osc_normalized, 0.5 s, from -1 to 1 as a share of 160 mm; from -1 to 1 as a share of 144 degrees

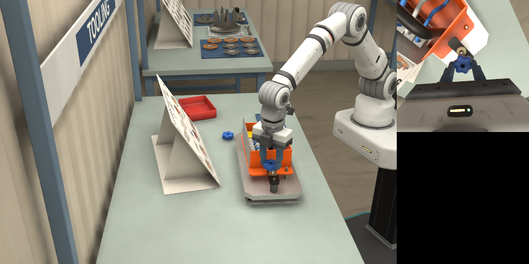R 641 217 145, 0 0 -100, -51 86 0, 41. Camera 1286 1265 905, -32 -82 -47, -92 38 -3

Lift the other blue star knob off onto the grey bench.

[0.418, 0.292, -0.342, 0.000, 0.001, -0.326, 0.98]
